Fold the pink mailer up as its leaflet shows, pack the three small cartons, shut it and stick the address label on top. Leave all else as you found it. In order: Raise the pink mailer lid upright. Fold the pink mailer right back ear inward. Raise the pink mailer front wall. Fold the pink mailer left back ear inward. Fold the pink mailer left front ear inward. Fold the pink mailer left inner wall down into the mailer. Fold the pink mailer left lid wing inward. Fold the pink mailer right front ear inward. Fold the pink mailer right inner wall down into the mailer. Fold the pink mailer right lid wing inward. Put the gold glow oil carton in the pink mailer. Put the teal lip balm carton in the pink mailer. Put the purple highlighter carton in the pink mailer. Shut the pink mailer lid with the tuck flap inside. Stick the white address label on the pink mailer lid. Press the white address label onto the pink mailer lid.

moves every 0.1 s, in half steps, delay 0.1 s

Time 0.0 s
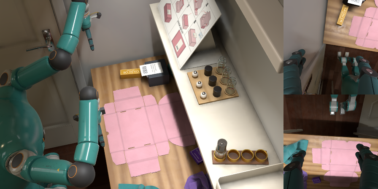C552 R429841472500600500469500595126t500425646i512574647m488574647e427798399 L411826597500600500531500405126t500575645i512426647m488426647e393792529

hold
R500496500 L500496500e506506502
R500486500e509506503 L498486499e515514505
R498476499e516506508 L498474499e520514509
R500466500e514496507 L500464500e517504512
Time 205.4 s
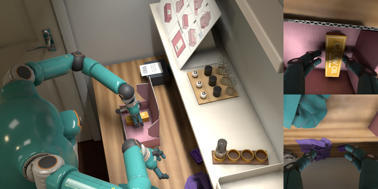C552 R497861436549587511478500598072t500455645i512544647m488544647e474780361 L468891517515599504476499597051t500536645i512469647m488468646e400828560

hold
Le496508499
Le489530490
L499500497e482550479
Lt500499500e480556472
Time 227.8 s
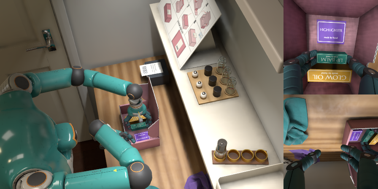C552 R464861459549587511478500598050t500466646i512534646m488533646e476792392 L470890507502599490402499479071t500547646i512459647m488459647e400835542

Lt500502500i500498500m500498500
Lt500503500i500496500m500496500
Lt500504500i500496500m500496500
Li500494500m500494500
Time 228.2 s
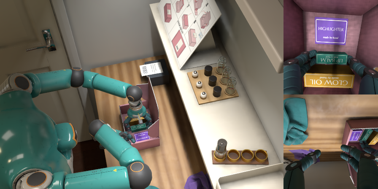C552 R464861459549587511478500598050t500466645i512534646m488533646e476792392 L469893507502599490402500478075t500549646i512457647m488457647e399836542

Lt500501500m500495500
Lt500499500
hold
hold
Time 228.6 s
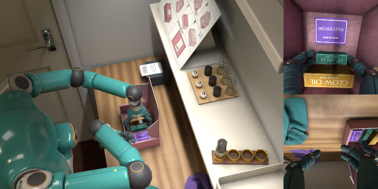C552 R464861459549587511478500598050t500466645i512534646m488533646e476792392 L470892507502599490402500478083t500551646i512451647m488451647e399836542

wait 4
L502500501
L504500501
R502500501
hold
hold
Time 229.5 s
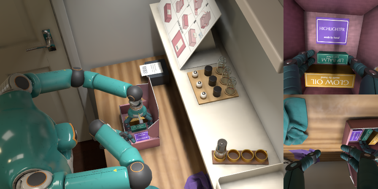C552 R464861459549587511478500598050t500466645i512534646m488533646e476792392 L470892507502599490402500478083t500551646i512451647m488451647e399836542

hold
R477504486 L500452500
R459508473502500501500 L498406499t500498500
R472504478507500504500 L484404497498500499500i500501500m500501500
R497498490512502508500e504496465 L468438495496500501500t500496500i500504500m500504500
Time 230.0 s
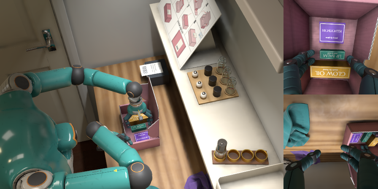C552 R460861456549587511478500598050t500466645i512534646m488533646e476793392 L470882507503599490402500478082t500550646i512451647m488451647e400832544

R508494496516502510500 L465468496492500499500t500494500
R510492497516500508500 L473490499490500499500t500498500i500502500
R510494497516500510500 L477500500490500499500t500498500i500504500m500504500
R510492497516502510500 L477500499490500499500t500499500i500505500m500505500
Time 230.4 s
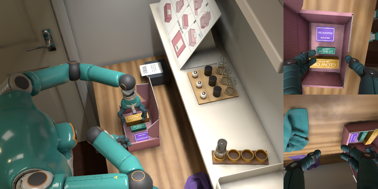C552 R460861455544588520479488597050t500466645i512533646m488533646e477793383 L464874506504599485402500478074t500546646i512454647m488454647e396831548

R508494494516502510500 L478500501490500499500t500498500m500505500
R510494495516500508500 L478502503490500499500t500497500i500505500m500505500
R510494495516500508500 L480500504488502498500t500496500i500505500m500505500
R510494495516502510500 L482502504488502498500t500495500i500505500m500505500
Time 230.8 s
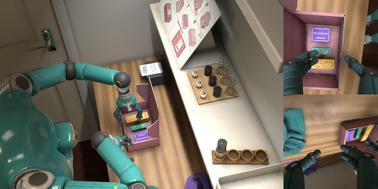C552 R462859454538588530482476595050t500466645i512533646m488533646e476793373 L459874506505597477402500478068t500544646i512459647m488459647e390833551

R510494495516502510500 L483502507490500499500t500495500i500505500m500505500
R510494495516500510500 L483500507490500499500t500495500i500505500m500505500
R510494495516500510500 L484500509490500499500t500495500i500505500m500505500
R510494495516502508500 L484502509491500497500t500495500i500505500m500505500
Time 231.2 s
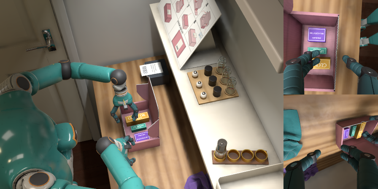C552 R464858453532586540485463592050t500466645i512533646m488533646e474793362 L455874507506595470402500479056t500538646i512465647m488465647e384835553

R508496494516502508500 L486502510489500496500t500495500i500505500m500505500
R508496494516500510500 L487500513488500498500t500495500i500506500m500505500
R510496495516500510500 L489500513490500499500t500495500i500505500m500505500
R510496495516502510500 L489502513490500499500t500495500i500506500m500506500
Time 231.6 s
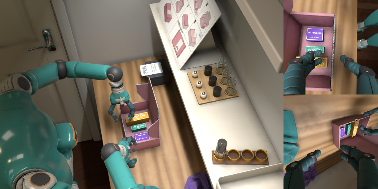C552 R465856453527583549488452587050t500466645i512533646m488533646e472794353 L452874509508592462402500479044t500532646i512471647m488471647e378836555

R511496493516502508500 L491502514490500499500t500494500i500505500m500505500
R511494493516500508500 L492502516490500499500t500494500i500506500m500506500
R510496495516500510500 L494500517491502497500t500494500
R510496495516502510500 L495504515491502497500t500497499i500503499m500503499
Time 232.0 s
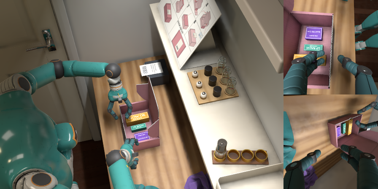C552 R468855452522578559492441581050t500466645i512533646m488533646e468794345 L450874512509589455402500479031t500526646i512477647m488477647e373837557

R511496493516502508500 L497518501494500500500t500489496i500509497m500509497
R511496493516500510500 L503532486t500495500i500505500m500505500
R511496493516500510500 L503542478
R511498493516502510500 L503540478t500499502i500502501m500502501
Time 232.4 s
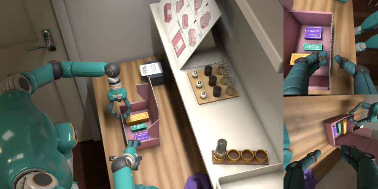C552 R470854451517572567498432573050t500466645i512533646m488533646e464794338 L450878512510587451402500480015t500517644i512484645m488484645e371839556

R508498494516502508500 L502526488t500497500i500504500m500504500
R508496494516500508500 Lt500495500i500505500m500505500
R511496493516500510500 L500500500t500495500i500505500m500504500
R511498493516502510500 Lt500496500i500505500m500504500
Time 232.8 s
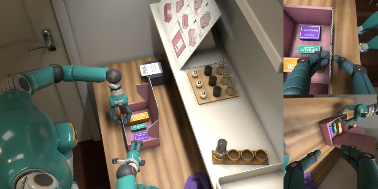C552 R472853450513564575503424565050t500466645i512533646m488533646e461794333 L450883510510587451402500480010t500515645i512487646m488487646e371841554

R511500493516502510500 Lt500495500i500505500m500505500
R511498493516500510500 L501500496t500495500i500505500
R510498495516500510500 L508498471500502500500t500496500i500500499m500499500
R510498495516500508500 L514498446t500496498i500504498m500504498
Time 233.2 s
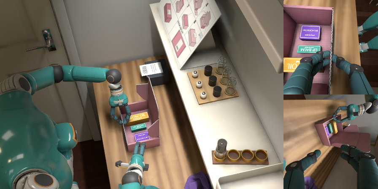C552 R474852448509556582510417555050t500466645i512533646m488533646e459793330 L450883509510587451402500479001t500510646i512492647m488492647e372841554

R508498494516500510500 L520498431500504500500t500487493i500511495m500511495
R511498493516502510500 L520500435t500479488i500519491m500517492
R513498494516504508500 L512508460498488499500t500477486i500522489m500516492
R511498493514502507500 L501518485499476497500
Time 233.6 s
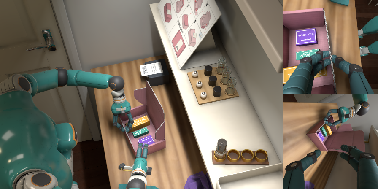C552 R476852447507547588516412545050t500466645i512533646m488533646e460786332 L454883497509587451402500482000t500508645i512491647m488495645e378844549

R504500495509500505500e507478515 L496522499500480500500
L496528499i500520490
L498528499i500519491m500516492
hold
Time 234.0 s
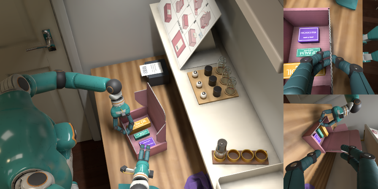C552 R477851446506540591519410538050t500466645i512533646m488533646e461781335 L455884495516586452405501470000t500507644i512493646m488495645e376845548

hold
hold
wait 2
R504496501
R506494502
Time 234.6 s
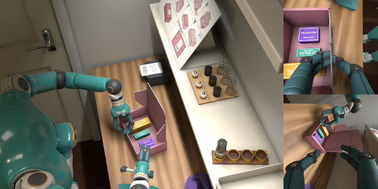C552 R477852446506541591519410539050t500466645i512533646m488533646e462782335 L455884495516586452405501470000t500508644i512493645m488495644e376846548

hold
hold
hold
L499510504501508503500
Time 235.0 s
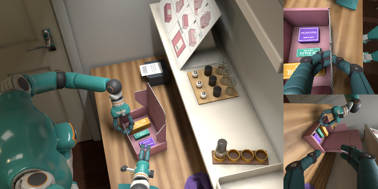C552 R478851446506541591519410539050t500466645i512533646m488533646e462781335 L455884495516586452405501470000t500508644i512493645m488495644e376846548

L499496508501514503500
L499494504501516503500
L499496497502514501500
L498506495500498500500
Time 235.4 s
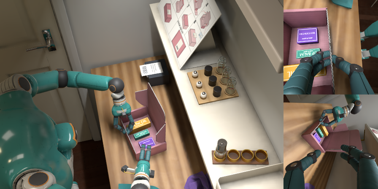C552 R478851447506541591519410539050t500466645i512533646m488533646e462781335 L454883495511587451402500478000t500508644i512492646m488495645e378844549

L497518497500480500500
L498522499500482500500
L498528499
hold
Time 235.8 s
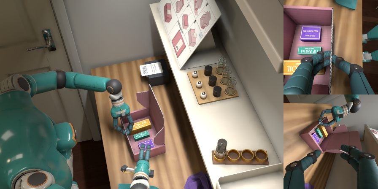C552 R478851446506540591519410539050t500466645i512533646m488533646e461781335 L454884495516586452405501470000t500508644i512494646m488494645e376845548

hold
hold
hold
R529486508504502514500t500503500i500497500m500498500
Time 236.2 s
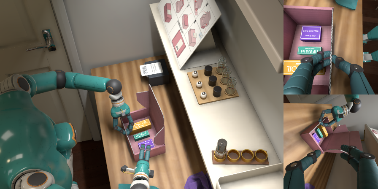C552 R478851446506541591519410539050t500466645i512533646m488533646e462781335 L454884495516586452405501470000t500508644i512494645m488494644e376846548

R552470514508502526500t500505500m500497500 L498526499501498503500
R561464519510500533500t500503500
R557468520510502533500t500504500i500497500m500497500
R554470523508502532500t500512497i500490498m500490498e519480544
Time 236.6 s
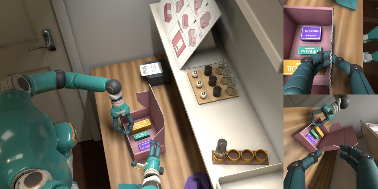C552 R487845449499536593536413534044t500469646i512531646m488530646e465773344 L454884495517586452405501469000t500508644i512494645m488494644e375846548

R552470526508502532500t500505500i500495500m500495500e518494540
R550472532508502537500t500503501i500496501m500496501e519506538
R547470542508502543500t500502500i500499500m500499500e520508547
R538476562507500553500t500508498i500494499m500494499e526512572
